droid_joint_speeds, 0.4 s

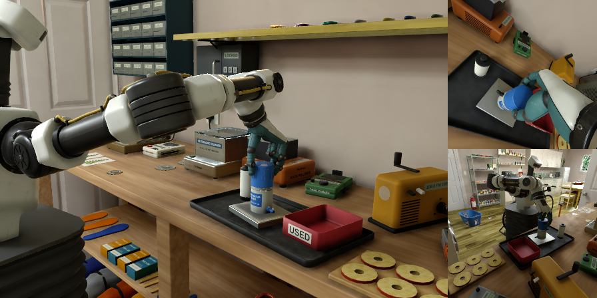R joints 11 110 91 -83 64 -155, 458 -476 1033, -9 3 -100, 93 -36 -10, 52, tips 15 11 125, 24 79 125, 6 78 126, -10 43 56, -22 42 51. Torso joints 233. Base. Camera -410 -965 1307, 80 56 -22, 58 -82 1

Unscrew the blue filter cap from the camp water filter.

[-0.01, 0.00, -0.02, 0.03, 0.00, -0.03, 0.32, -0.001, -0.016, 0.000, 0.000, 0.024, 0.000, 0.002, 0.027, 0.001, 0.001, -0.008, 0.007, 0.002, -0.005, 0.007, 0.000, 0.000, 0.000, 0.000]
